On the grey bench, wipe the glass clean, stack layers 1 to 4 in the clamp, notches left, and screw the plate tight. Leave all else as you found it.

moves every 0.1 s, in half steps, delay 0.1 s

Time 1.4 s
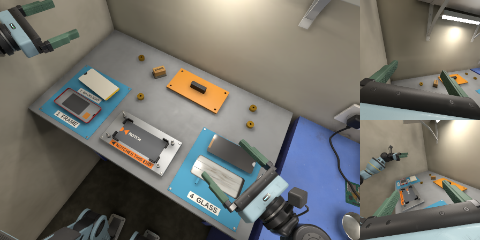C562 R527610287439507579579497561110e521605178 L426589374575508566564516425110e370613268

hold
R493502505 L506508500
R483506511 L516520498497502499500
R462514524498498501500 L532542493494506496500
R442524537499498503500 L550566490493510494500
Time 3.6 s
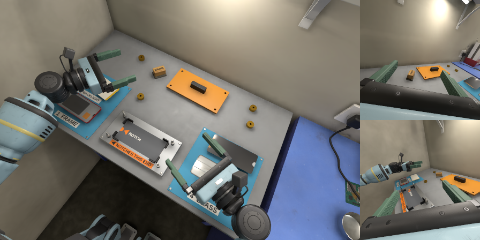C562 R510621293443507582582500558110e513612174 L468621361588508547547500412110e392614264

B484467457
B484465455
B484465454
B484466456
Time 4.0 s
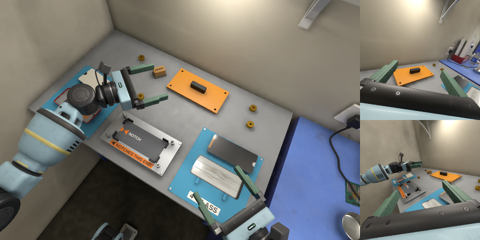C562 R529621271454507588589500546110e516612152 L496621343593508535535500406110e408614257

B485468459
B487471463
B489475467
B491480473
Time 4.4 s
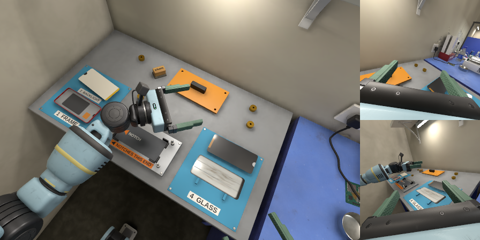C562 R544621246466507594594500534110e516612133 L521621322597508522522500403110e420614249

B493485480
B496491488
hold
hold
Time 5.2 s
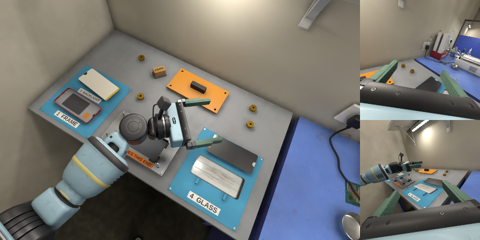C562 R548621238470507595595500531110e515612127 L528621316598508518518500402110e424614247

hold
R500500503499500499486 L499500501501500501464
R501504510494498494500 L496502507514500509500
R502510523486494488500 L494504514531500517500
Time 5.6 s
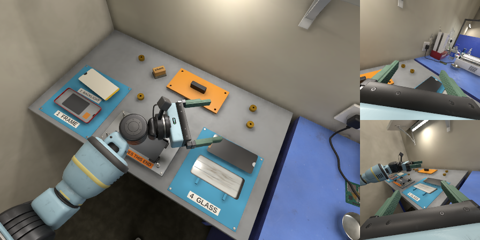C562 R548621239469509595595499531096e516612127 L527621316598510519518504402090e424614247

R504518541475488480500 L488508525553500529500
R503522558466482471500 L483510534569502539500
R506526564461476468500 L480512536577506545500
R508528565459472467500 L478512538578510549500
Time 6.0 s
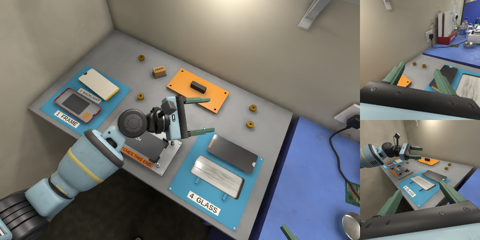C562 R549626252461540583587489547096e532611136 L523624323593528526505559420074e418613254

R510528565458470468500 L478512538578514552500
R510526562461468471500 L478510538576516552500
R508524562462464475500 L478510538571520553500
R508522562462460478500 L478510538571522556500
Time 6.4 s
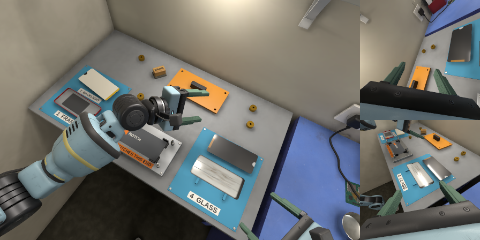C562 R550632266454570555569489571096e550604159 L519626332582546535466587465074e414610265

R508518557465462484500 L477510539570526558500
R508514548472468488500 L477510539566530559500
R505508531482478493500 L477510539561532560500
R504502516492488497500 L477510536560534562500
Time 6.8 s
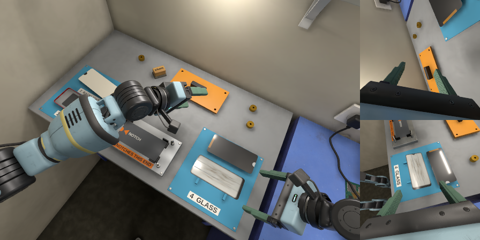C562 R551635275451581532553498585096e556592182 L514628339569559543432572512074e410604278

R501502504496496499500 L475508535558536563500
R500500503499498499500 L477506536554538564500
L477508536551540567500
R501500501 L475508538547542569500
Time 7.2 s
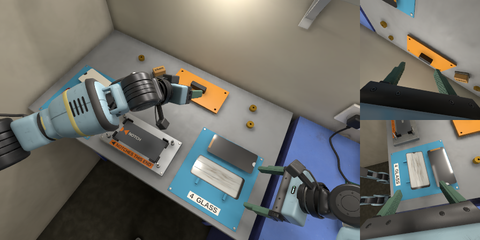C562 R551635276451582529550500586096e557591185 L509629347551568552419520555074e409595291

L475508538544544571500
L475506538541544571500
L477506536536544574500
L475506538533546577500
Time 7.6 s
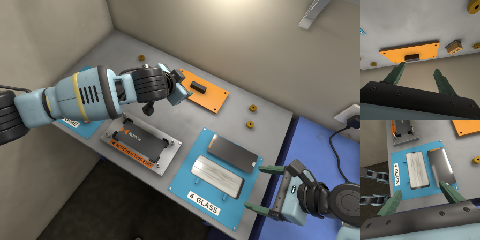C562 R551635276451582529550500586096e557591185 L503631356531574560447461575074e413586301

L475504538530546577500
L474506536526546578500
L475504535521546580500
L477504536519546579500
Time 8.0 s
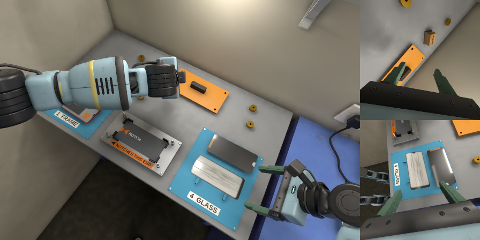C562 R551635276451582529551500586096e557591185 L497632364509573568507432573074e419579307

L477504536514544581500e538468522
L475504535510544582500
R500500500 L474502536506542584500
L474502536503540583500
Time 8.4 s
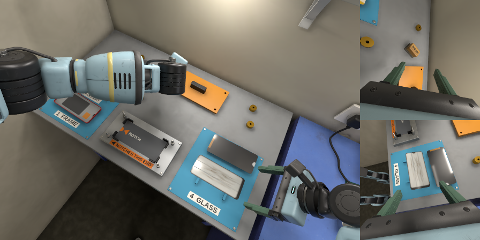C562 R551635276451582529551500586096e557591185 L491632373487566574573456553074e428573311

L480500534500538581500
L480500531497532575500
L487500521496522551500
L493500510498512527500
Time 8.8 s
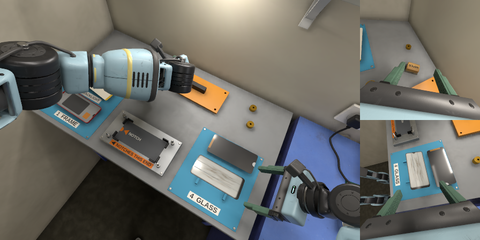C562 R551635276451582529551500586096e557591185 L488632379474559577593494537074e436570311

L496500504498506513500
L499502501500502506500
hold
L500502500500500500500
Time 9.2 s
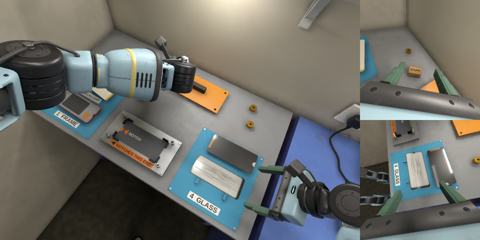C562 R551635275451582529551500586096e557591185 L487632379472557577594500534074e437570311

L500500500
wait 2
R489506505499500501487 L496512504499500501486
R473514512 L491526508499498501500
R457522522 L487542515
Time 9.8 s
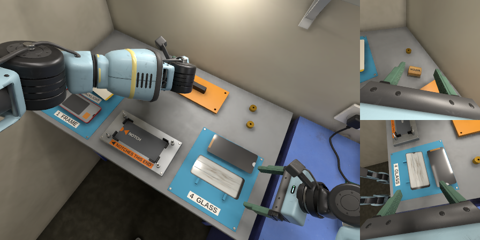C562 R549636277450582529551500586083e555591186 L486635380471557577594501535074e438571310

R446526527 L484548521500496500500
R440530530 L486546520
R440532530 L488538514
R446528525 L493532510
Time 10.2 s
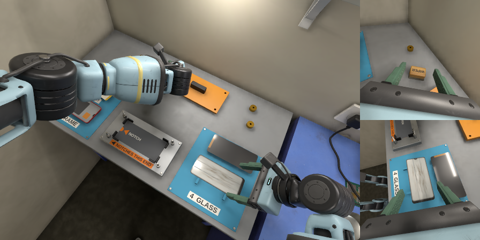C562 R536642283450582529550500586083e548593191 L483644384470557576593501537060e443575306

R456526521 L497530508
R473528512 L497524508
R490530507 L497516506500500500477
R499528501 L500508503
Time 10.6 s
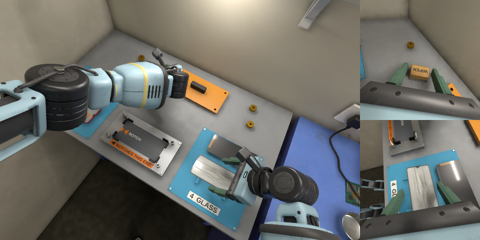C562 R530647286450582529550500586083e543593194 L482649386470557576593501537053e448577303

R501524499
R497516494
R493506490 L500504500499500499491
R489504483
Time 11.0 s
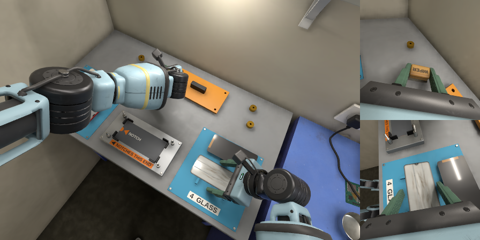C562 R530651285451582529551500586083e543594193 L482649386470557576593501537045e449577303

R489504480
R490504481
R490504481
R490504481497498500500
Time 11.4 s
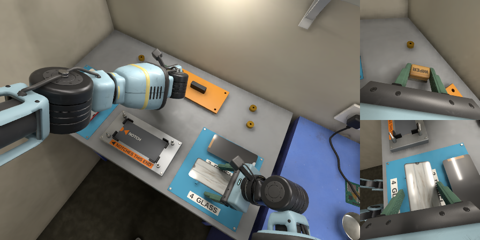C562 R527651282450582530550499586083e542597189 L482649386470557576593501537045e449577303

R492504483
R497500494
R501498501
R503498506
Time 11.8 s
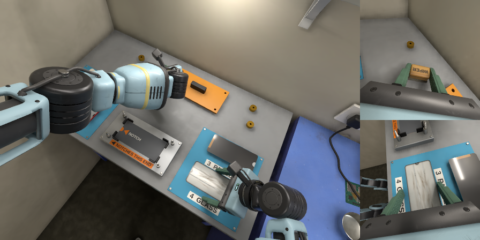C562 R526651280450582529550500587083e542598187 L482649386470557576593500537045e449577303

hold
hold
hold
R501484499
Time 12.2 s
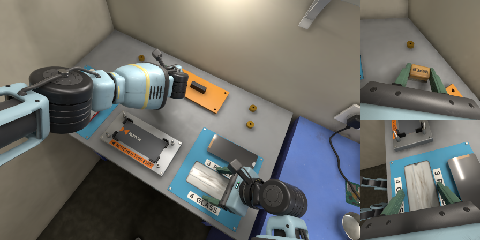C562 R527651280450582528550500587083e542598188 L482649386470557576593501537045e449577303

R506470497500500503513
R521464490506500509500
R540464481510500516500
R563468467515500524500
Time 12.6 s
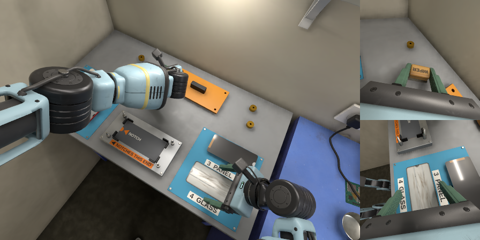C562 R530645278447579530550500587096e546598184 L482649386470557576593500537045e449577303

R578468460518500530500
R574474462517502529500
R560476470514500523500
R537486481510500516500
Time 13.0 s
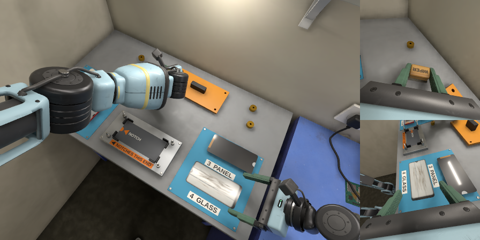C562 R545639271433563539550500586096e552598177 L482649386470557576593501537045e449577303

R520492492506500509500
R507498496
hold
hold
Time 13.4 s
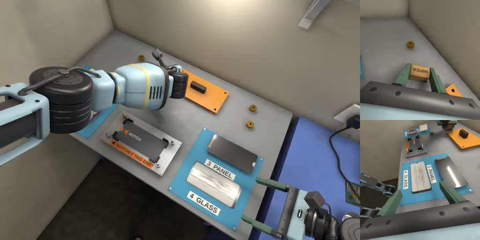C562 R549637268429558541550500587096e553598177 L482649386470557576593500537045e449577303

hold
R501500501
hold
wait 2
R493512504500500500490
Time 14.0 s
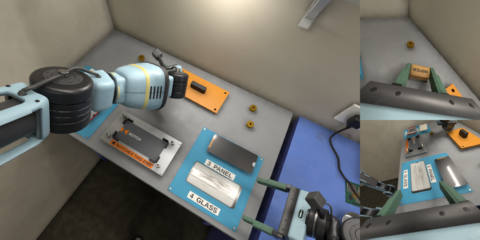C562 R549637268429558541550500587096e553597177 L482649386470557576593500537045e449577303

R486526505
R480536508
R477542511
R480538511
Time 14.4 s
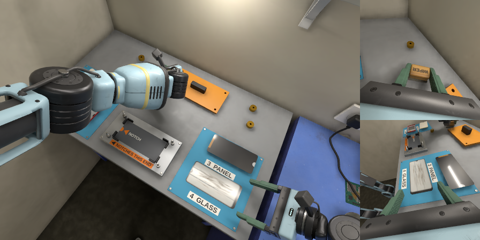C562 R545644270429558541550500587086e550598179 L482649386470557576593501537045e449577303

R486532508
R491524506500500500500
R493518504
hold
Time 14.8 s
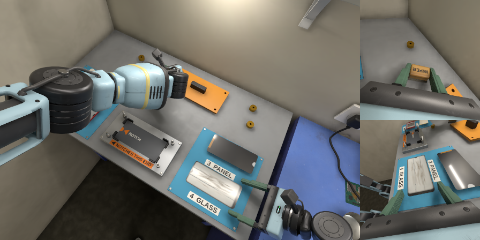C562 R543650271429557541550500587086e548598182 L482649386470557576593500537045e449577303

hold
R501502501500500500480
hold
hold
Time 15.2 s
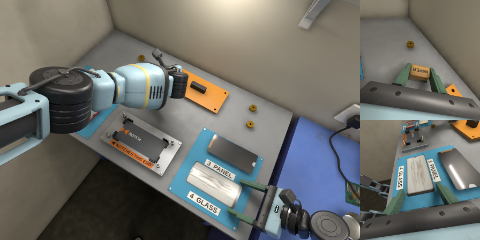C562 R543650272429557541550500587072e548598182 L482649386470557576593500537045e449577303

hold
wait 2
R500500500 L500488500
L500470500
L500442497
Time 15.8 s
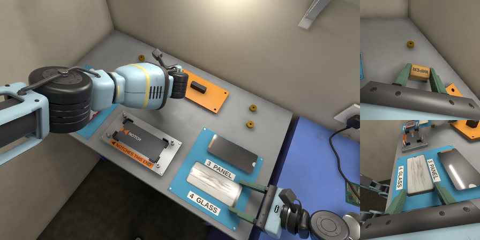C562 R543650272429557541550500587072e548598182 L482648386470558576593500537045e445576305

L504428485500504500500
L512440463497510500500
L521464438494516500500e450478520
L531486414492522500500
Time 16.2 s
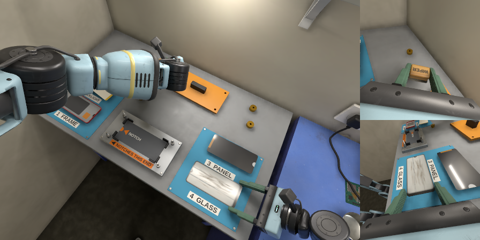C562 R543650272429557541550500587072e548598182 L484635380474559576595500532045e433570311

L537498397492526500500
L538508387493528498500
L540508389496530499500
L540506389496530499500
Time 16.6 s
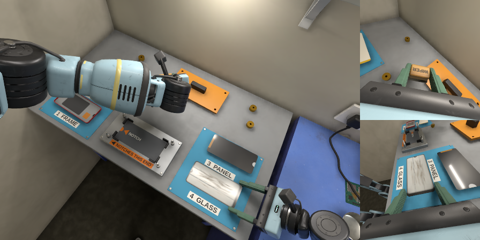C562 R543650272429557541550500587072e548598182 L492635359490563577599500512045e427571311

L540508386496530499500
L541506390499530499500
L541506387500530500500e516514490
L540504389501530499500
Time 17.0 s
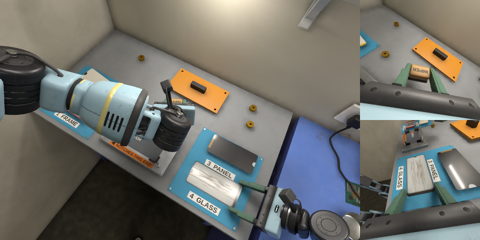C562 R543650272429557541550500587072e548598182 L502636331510565576599500487045e427575309

L543502389503530497500
L540504389506530497500
L538504390506528497500
L538504393507528499500
